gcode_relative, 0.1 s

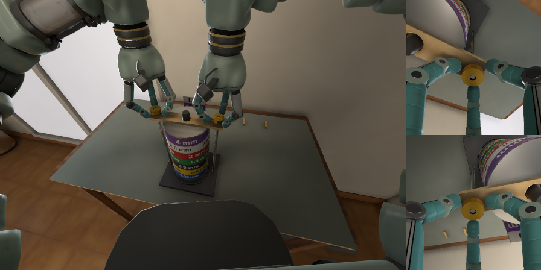R 388 -59 300, 0 0 -100, 84 55 0, 37, tips 0 -27 147, 23 13 147, -23 14 147. L 428 104 300, 0 0 -100, -68 73 0, 37, tips 0 27 147, 23 -13 147, -23 -13 147. Base. Head -3 47. Camera 106 -4 537, 68 -4 -73, -6 -100 0

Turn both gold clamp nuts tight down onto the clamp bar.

T2 G91 G1 X0.0 Y0.0 Z0.0 A0.0 B0.0 C0.0 S36.6
